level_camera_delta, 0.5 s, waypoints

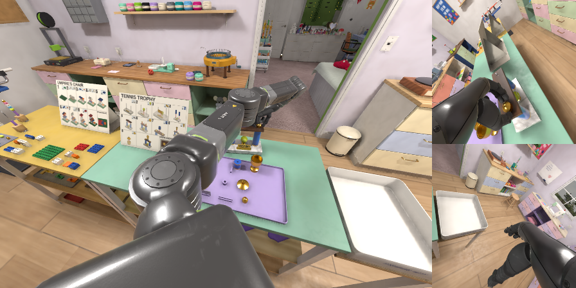R 503 230 -87, 0 100 0, 91 0 41, 96, tips 15 -12 123, 21 106 124, 4 106 125, -13 107 122, -28 104 102. L 214 445 628, 0 100 0, 100 0 -10, 27, tips 15 -26 124, 24 -68 125, 6 -69 126, -10 -40 66, -21 -39 59. Base. Head 66 42. Camera 611, -1 68 73, 100 2 0

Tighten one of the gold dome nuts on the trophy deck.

R501500500t500500500 L501501500500528500478t500494501i500507501m500508500r500500500l500500500 B500500500
